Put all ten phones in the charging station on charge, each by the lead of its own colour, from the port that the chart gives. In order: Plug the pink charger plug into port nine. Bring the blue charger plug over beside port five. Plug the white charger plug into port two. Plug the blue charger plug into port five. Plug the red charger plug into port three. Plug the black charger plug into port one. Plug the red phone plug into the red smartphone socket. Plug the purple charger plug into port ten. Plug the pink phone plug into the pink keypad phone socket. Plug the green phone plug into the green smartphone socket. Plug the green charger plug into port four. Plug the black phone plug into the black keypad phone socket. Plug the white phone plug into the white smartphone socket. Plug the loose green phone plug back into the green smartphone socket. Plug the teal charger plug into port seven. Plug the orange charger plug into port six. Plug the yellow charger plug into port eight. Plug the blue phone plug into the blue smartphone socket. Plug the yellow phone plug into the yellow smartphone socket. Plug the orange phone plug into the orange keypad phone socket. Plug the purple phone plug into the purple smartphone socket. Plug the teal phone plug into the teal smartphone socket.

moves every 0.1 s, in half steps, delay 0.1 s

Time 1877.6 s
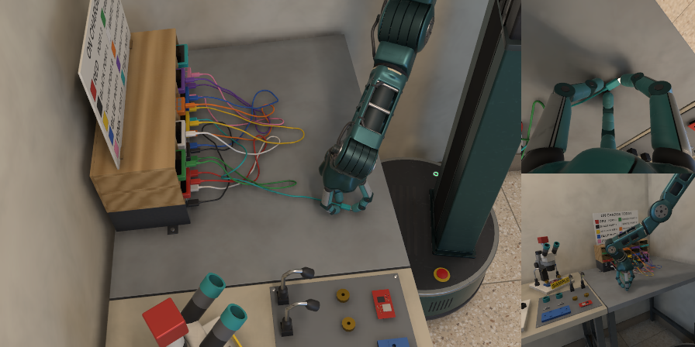C552 R529766432501600499521498402026t500484652i526515653m485509653e557675466

Rt500503501i498499499m501499500
Ri497498498
R501504498t500500499m502499499
R501504498t500497498
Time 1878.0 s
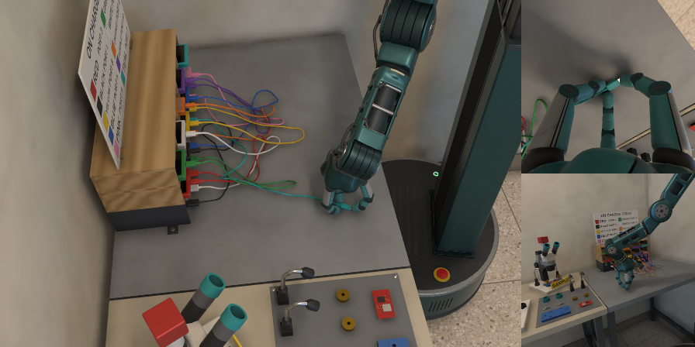C552 R529766432500600499521499402022t500486653i524514651m486508653e558675466

Ri500500501
Rt500496498i502501501
Rt500499500i502501502m499500501
Rt500501501i503502502m498501501
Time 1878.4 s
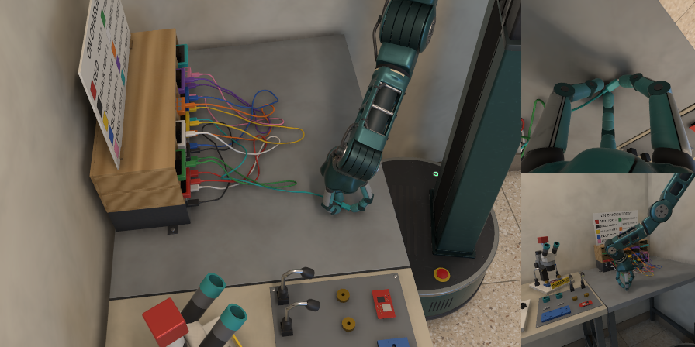C552 R529766432500600499521499402024t500483651i524514652m487508652e558675466

hold
Ri504503502m497502501
Ri505503501
Ri506503501
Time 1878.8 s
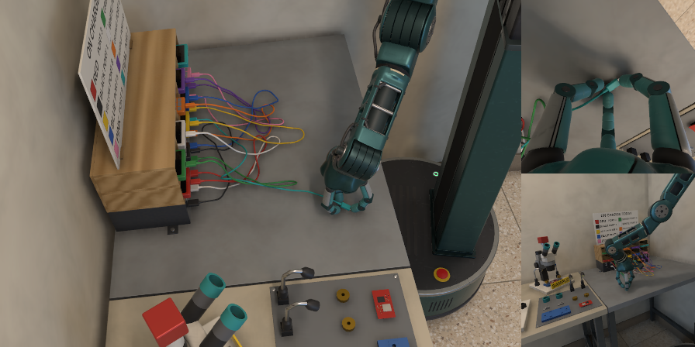C552 R529766432500600499521499402024t500484652i525514653m485508653e558675466

Ri506504501m499500500
Rm501500500
Ri503502501
Ri501501501m502499500
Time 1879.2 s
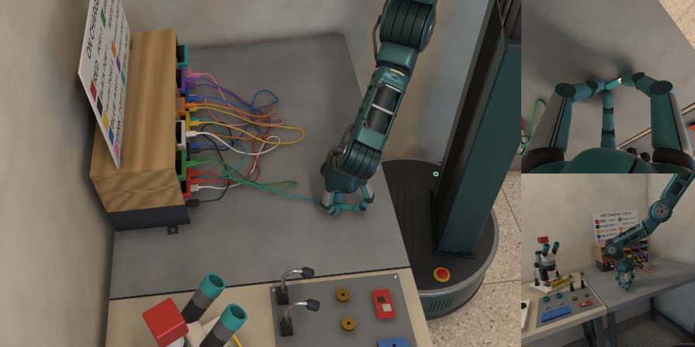C552 R529766432500600499521499402026t500484652i527516653m486508653e558675466

Ri504503501m502499500
Ri506503501m503499500
Ri506503500
Ri506503500m501500499
Rm499501499
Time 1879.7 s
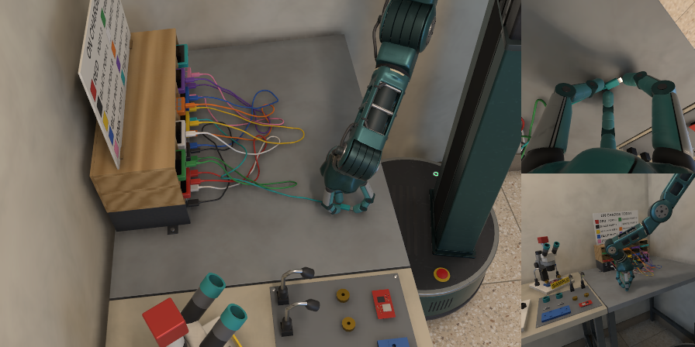C552 R529766431500600499521499402027t500484652i531518652m488507652e558675466

Ri501501500m497502499
hold
hold
hold
